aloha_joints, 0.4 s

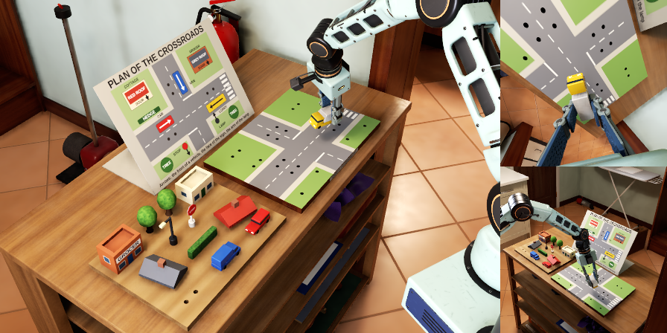R joints 9 47 14 85 -40 43 -65, 659 -80 109, 21 -28 -94, 98 8 19, 29. Torso joints 435. Camera -303 675 985, 66 -35 -66, -48 -88 -2
[0.157, 0.821, 0.236, 1.477, -0.697, 0.756, -1.142, 0.21, 0.435]

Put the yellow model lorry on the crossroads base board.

[0.204, 0.958, 0.255, 1.290, -0.772, 0.845, -1.466, 0.00, 0.435]
